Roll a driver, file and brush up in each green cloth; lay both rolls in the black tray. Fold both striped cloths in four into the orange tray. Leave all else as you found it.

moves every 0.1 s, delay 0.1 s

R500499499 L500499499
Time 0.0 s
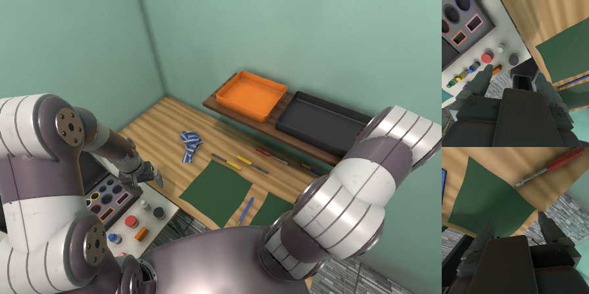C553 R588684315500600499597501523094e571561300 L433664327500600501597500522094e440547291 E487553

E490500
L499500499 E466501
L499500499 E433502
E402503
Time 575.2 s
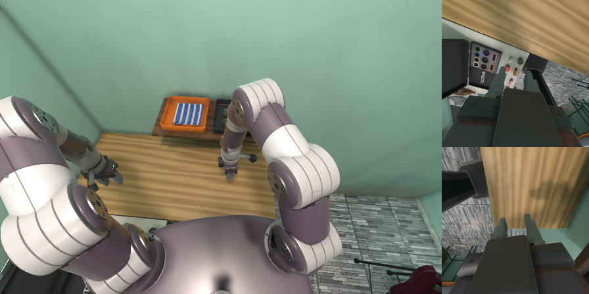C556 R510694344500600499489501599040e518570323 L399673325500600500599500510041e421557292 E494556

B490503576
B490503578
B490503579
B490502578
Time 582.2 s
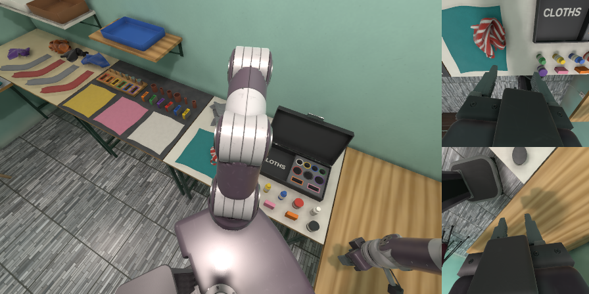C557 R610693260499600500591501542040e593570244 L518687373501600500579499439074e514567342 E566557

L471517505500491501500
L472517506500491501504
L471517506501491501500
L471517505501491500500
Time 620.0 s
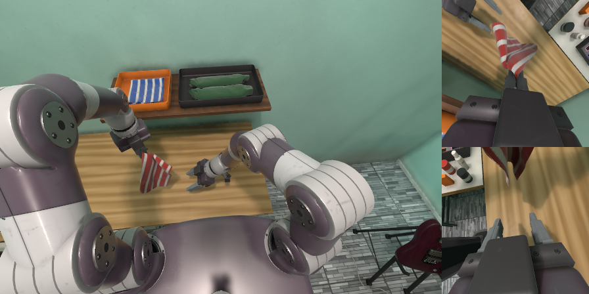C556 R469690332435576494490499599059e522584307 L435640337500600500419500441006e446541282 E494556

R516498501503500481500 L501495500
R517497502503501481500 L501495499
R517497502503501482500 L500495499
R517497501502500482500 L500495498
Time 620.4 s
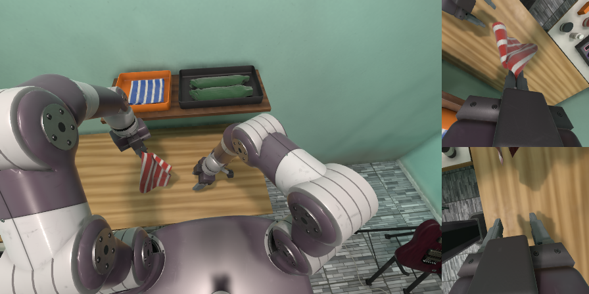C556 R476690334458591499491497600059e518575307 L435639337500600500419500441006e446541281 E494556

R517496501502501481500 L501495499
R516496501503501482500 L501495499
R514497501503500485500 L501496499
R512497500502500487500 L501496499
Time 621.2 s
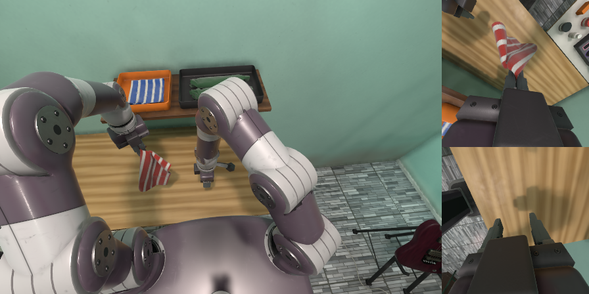C556 R486687336491599511490488599059e505563314 L435635337500600500419500441006e447540279 E494556

R497498506513500510500 L502495499
R497498505512500510500
R496498505512500510500
R496498505512500511500 L500499499
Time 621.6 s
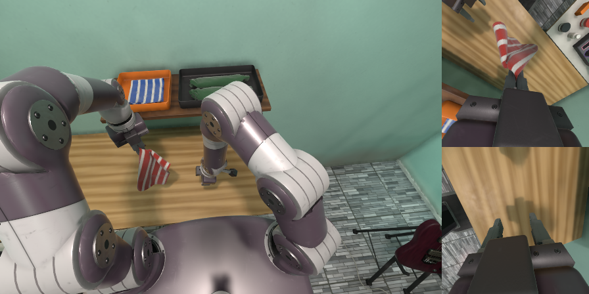C556 R484687338476593528494469595059e506565312 L435634337500600500419500441006e447538280 E494556

R496497504511500511500
R493497501506498513500
R489497498501496516500
R488497496498496517500
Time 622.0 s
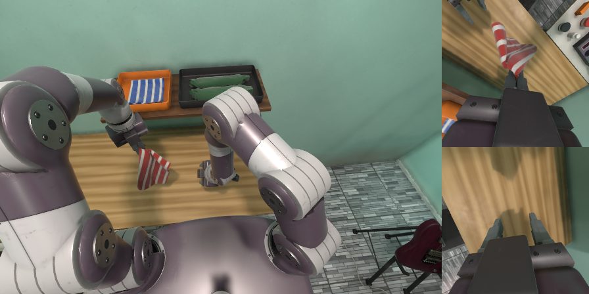C556 R480686340459582538499457590059e507569316 L435634337500600500419500441006e447538280 E494556

R488498496497496518500
R487498495497495518500
R487497495497495518500
R488496496497495518500
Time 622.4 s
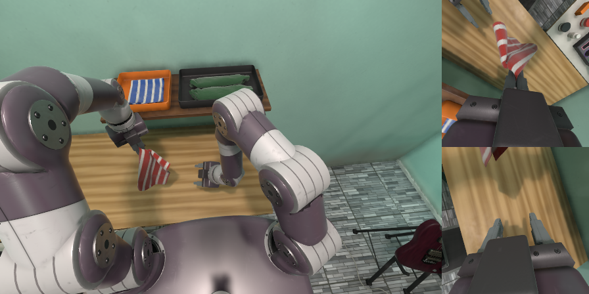C556 R474685338436570532504462592059e511576322 L435634337500600500419500441006e447538280 E494556

R489496496497495517500
R489496496497495517500
R489497496496495518500
R489498495495494517500
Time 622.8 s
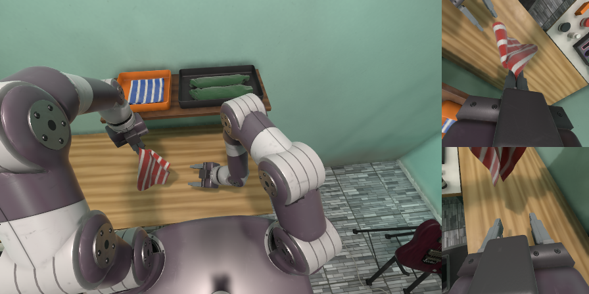C556 R469683337418552524507468595059e515586328 L435634337500600500419500441006e447538280 E494556

R490498494493493516500
R491498494493493516500
R491498494493493516500
R491498494492492516500
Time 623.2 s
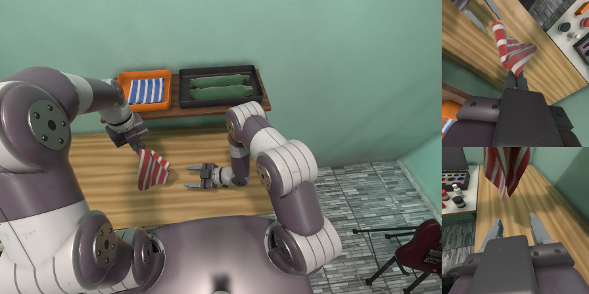C556 R464683334406532511504480598059e518597333 L435634337500600500419500441006e447538280 E494556

R491497494492492515497
R491498494492493515500
R491497494493494516500
R492497494493493516500
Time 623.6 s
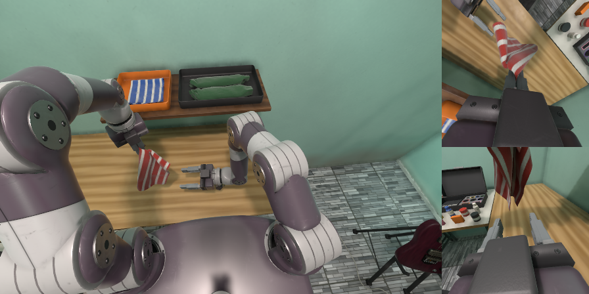C556 R460682332400509497496493600059e517610335 L435634337500600500419500441006e447538280 E494556

R493497495493493514500
R497498496496496509500
R500499498
hold
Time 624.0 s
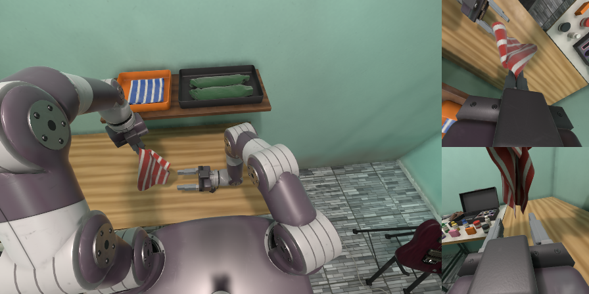C556 R457681330401491489489500599056e516618335 L435634337500600500419500441006e447538280 E494556

hold
hold
hold
hold
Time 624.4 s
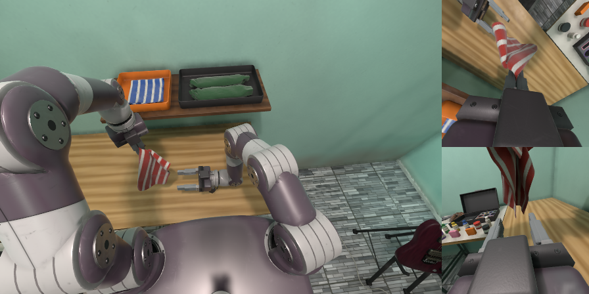C556 R457681330401491489489499599056e516618335 L435634337500600500419500441006e447538280 E494556

hold
hold
R491500498500500500487
R482501497500500500474
R480501495
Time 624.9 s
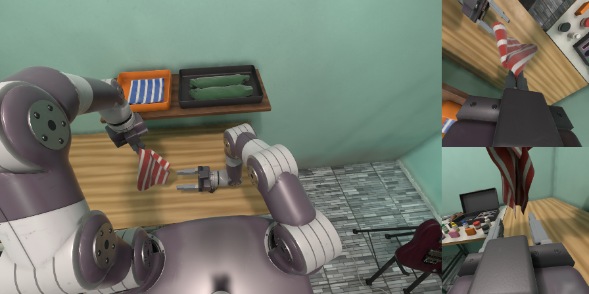C556 R454681330401491489489500599031e512618333 L435633337500600500419500441006e446538280 E494556

R481501495
R484500497
R487500498500500500497
R488499498
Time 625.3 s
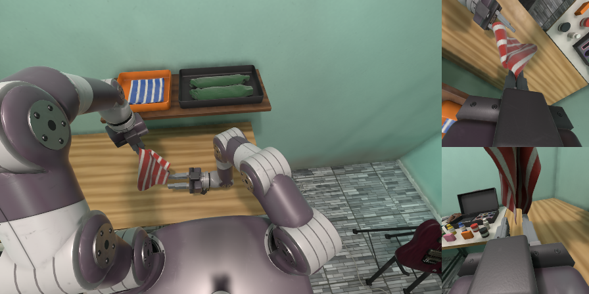C556 R446682329401491489489499599027e507619330 L435634337500600500419500441006e447538280 E494556

R488499497
R488499498
R488499498
hold
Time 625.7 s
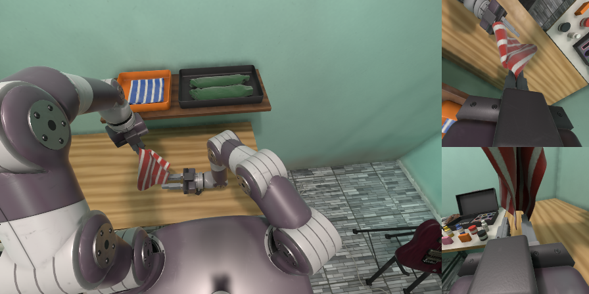C556 R440682328401491489489499599027e503619328 L435634337500600500419500441006e447538280 E494556

R499499499
hold
R501499499500500500490
hold
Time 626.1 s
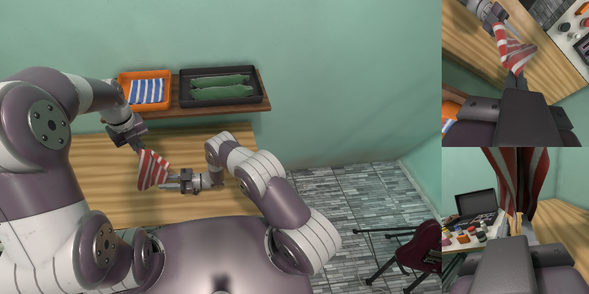C556 R439682328401491489489500599022e502619328 L435634337500600500419500441006e447538280 E494556

hold
hold
R501499499500500500492
hold
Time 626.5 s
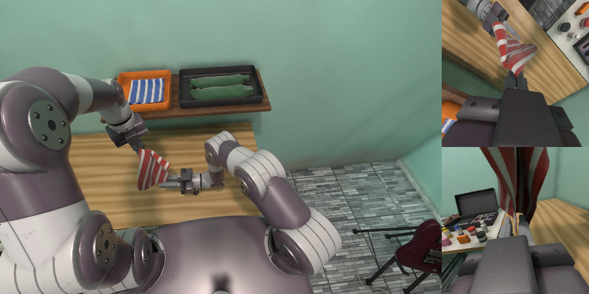C556 R439682328401492489489500599008e502619328 L435634337500600500419500441006e447538280 E494556

hold
hold
R501499499500500500495
hold
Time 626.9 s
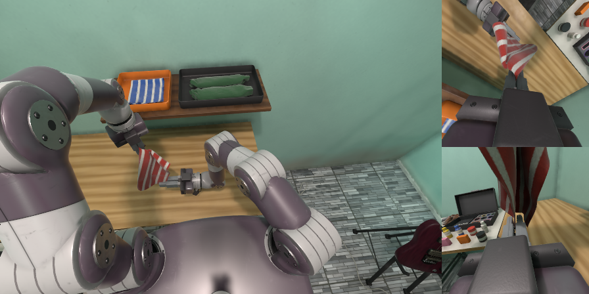C556 R439682328401492489489500599005e502619328 L435634337500600500419500441006e447538280 E494556

hold
hold
hold
hold
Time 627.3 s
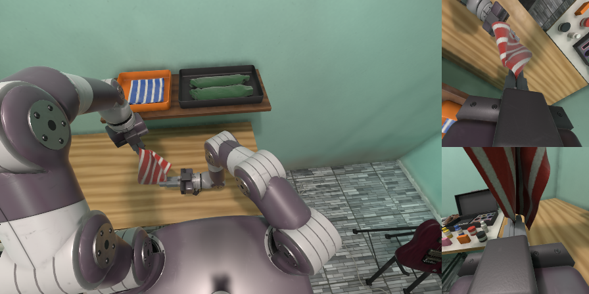C556 R439682328401492489489500599004e502619328 L435634337500600500419500441006e447538280 E494556

hold
hold
hold
hold
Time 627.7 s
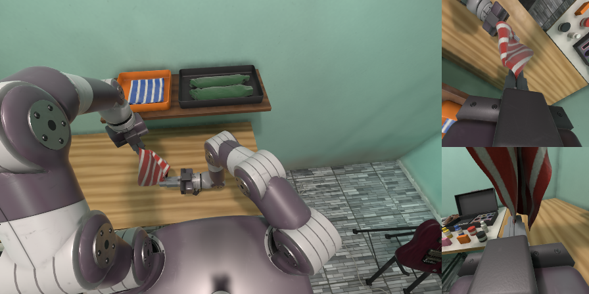C556 R439682328401492489489500599005e502619328 L435634337500600500419500441006e447538280 E494556

hold
hold
hold
hold
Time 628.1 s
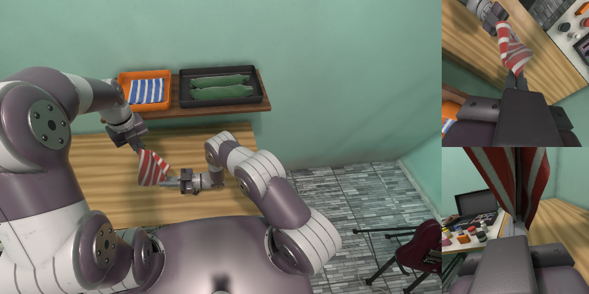C556 R439682328401492489489500599005e502619328 L435634337500600500419500441006e447538280 E494556

hold
hold
hold
hold
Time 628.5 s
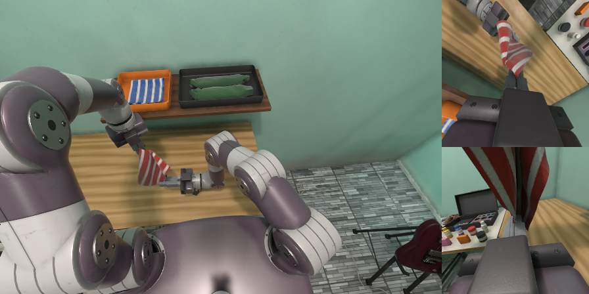C556 R439682328401492489489500599005e502619328 L435634337500600500419500441006e447538280 E494556

hold
hold
hold
hold
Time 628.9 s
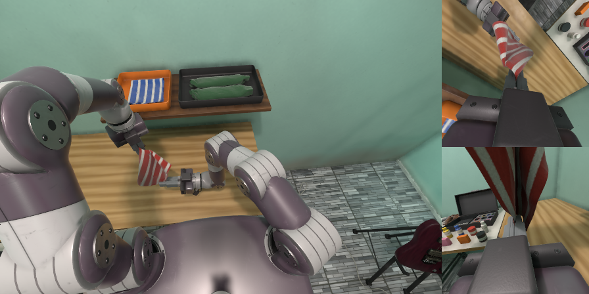C556 R439682328401492489489500599005e502619328 L435634337500600500419500441006e447538280 E494556

hold
hold
hold
hold
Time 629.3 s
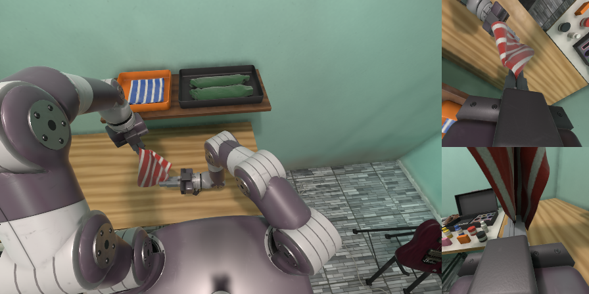C556 R439682328401492489489500599005e502619328 L435634337500600500419500441006e447538280 E494556

hold
hold
hold
hold
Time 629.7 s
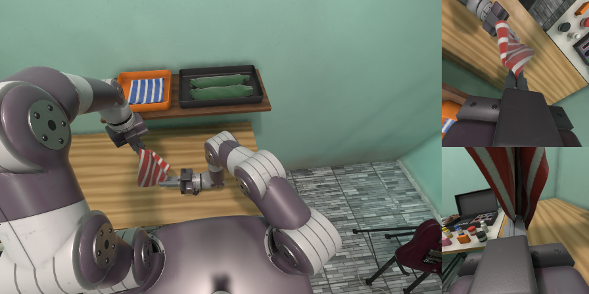C556 R439682328401492489489500599005e502619328 L435634337500600500419500441006e447538280 E494556

hold
hold
hold
hold
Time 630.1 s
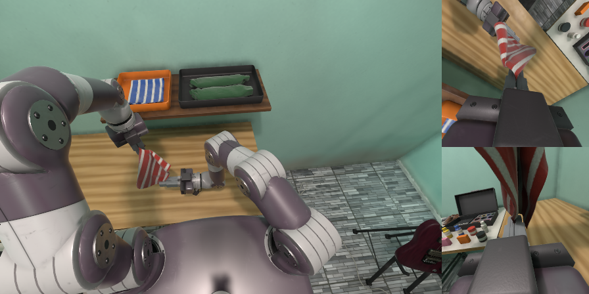C556 R439682328401492489489500599005e502619328 L435634337500600500419500441006e447538280 E494556

hold
hold
hold
hold
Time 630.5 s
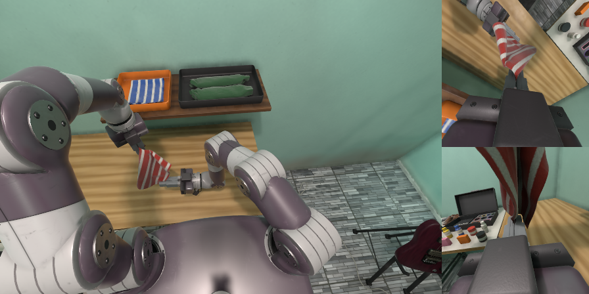C556 R439682328401492489489500599005e502619328 L435634337500600500419500441006e447538280 E494556

hold
hold
hold
hold
hold
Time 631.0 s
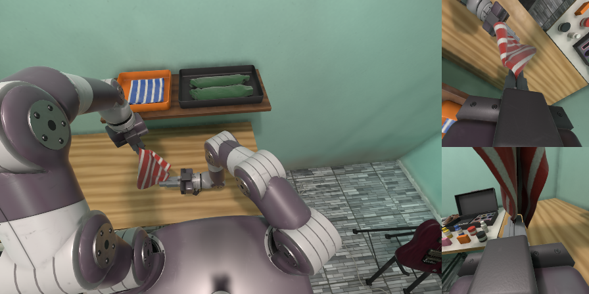C556 R439682328401492489489500599005e502619328 L435634337500600500419500441006e447538280 E494556

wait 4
R502499500500501500500
R506496501503503495500 L501500499500499500500
R511492501506506489500 L501500499500497500500
R514490501507506486500 L501500498500496500500
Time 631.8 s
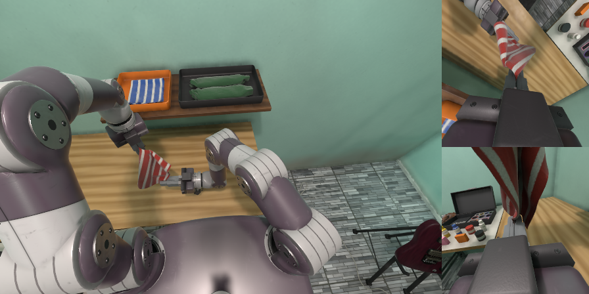C556 R442680329400500494494496600005e503612328 L435634337500600500421500439006e447538280 E494556

R514490501508506486500 L501500498500497500500
R514491501508506487500 L501500499500497500500
R514491501507506487500 L501500499500497500500
R514490502507507486500 L501500499500497500500
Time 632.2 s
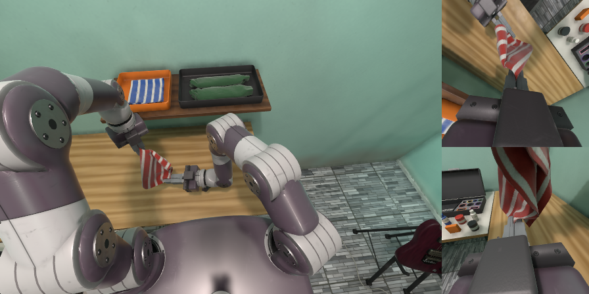C556 R448677330402521505502485599005e505596327 L435634337500600500424500435006e447538280 E494556

R514490502508507486500 L501501499500496501500
R514490501508506487500 L500501499500496501500
R515490501507506486500 L500500499501497500500
R513490501505505485500 L501500499501497500500
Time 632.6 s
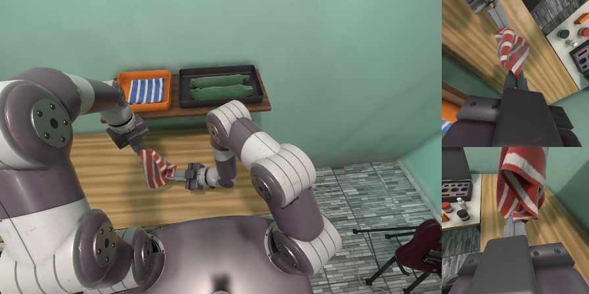C556 R454672331410539517507473596005e506581321 L435635337500600500427500431006e446538280 E494556

R511489501503504485500 L501500499500496500500
R511489501501504484500 L500500499500496500500
R511488502501503484500 L500500499500497500500
R511488501502503484500 L501500499500497500500
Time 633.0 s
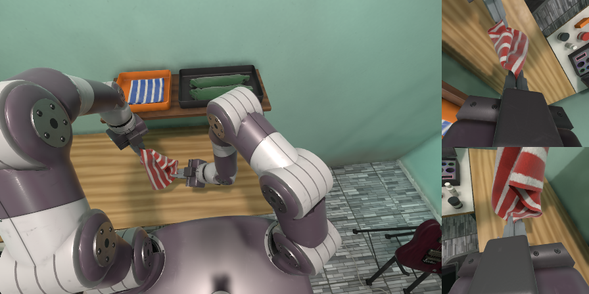C556 R459668332422559524505468595005e509565313 L434636337500600500431500427006e446538281 E494556

R511488501502503484500 L501500499500496500500
R511488501501503484500 L501500499500496500500
R511487501501504484500 L501501499501497500500
R512487501502504484500 L501501499501497500500
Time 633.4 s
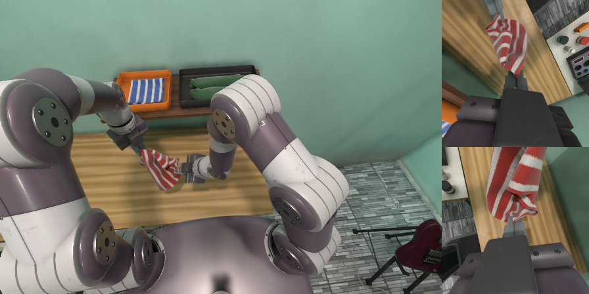C556 R464663332440575529502465594005e511553303 L435636337500600500435500424006e446539281 E494556

R512487501502503484500 L500500499500496500500
R512487502501503484500 L500500499500496501500
R512487501500503484500 L501500499500497501500
R511486500496502486500 L501500499500497500500
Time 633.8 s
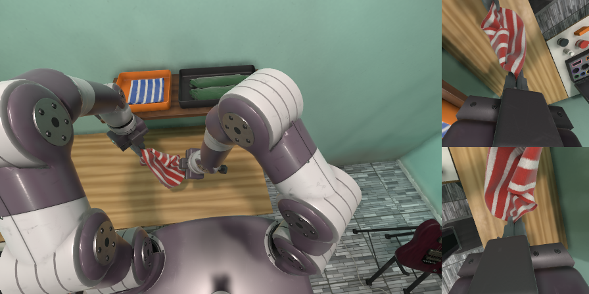C556 R469658334461586533497463593005e515546294 L434637337500600500439500420006e446539282 E494556

R511486500492501487500 L500500499500496500500
R511486501490500488500 L500501499500496500500
R511485501489500488500 L501501499500497500500
R511485501489500488500
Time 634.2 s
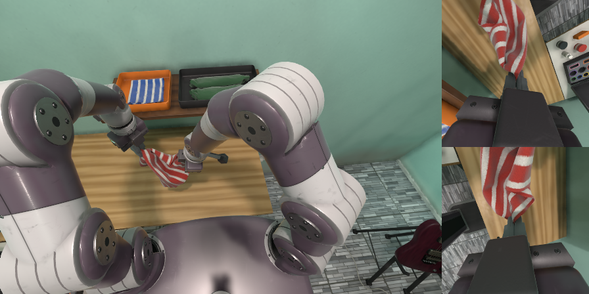C556 R474652334478595520492478597005e518542293 L434637337500600500444500417006e446539282 E494556

R512485501489500488500
R512485500490500488500
R511486500491500488500
R507490500494500493500
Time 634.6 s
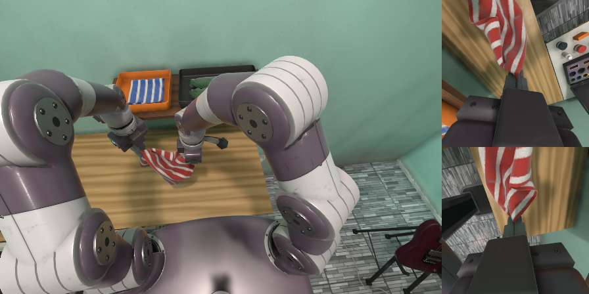C556 R479645334496600505490495599005e518542294 L434637337500600500444500417006e446539282 E494556

hold
hold
R501500499500500500500
hold
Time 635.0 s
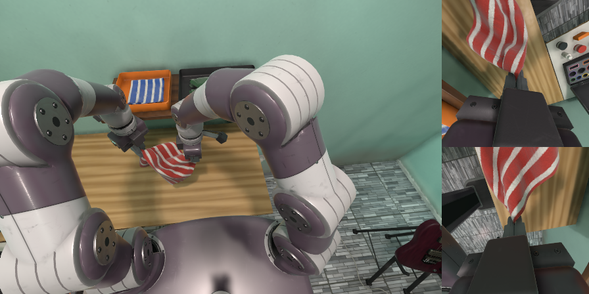C556 R479645334497600503490497599005e518542295 L434637337500600500444500417006e446539282 E494556

hold
hold
hold
hold
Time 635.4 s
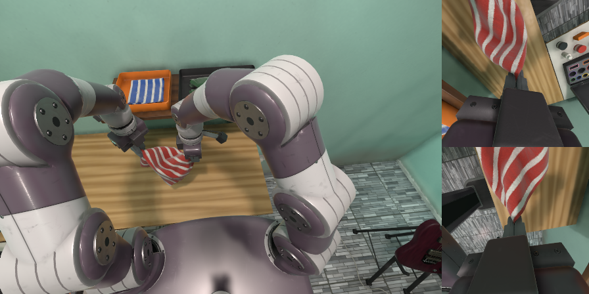C556 R479645334497600503490497599005e518542295 L434637337500600500444500417006e446539282 E494556

hold
hold
hold
hold
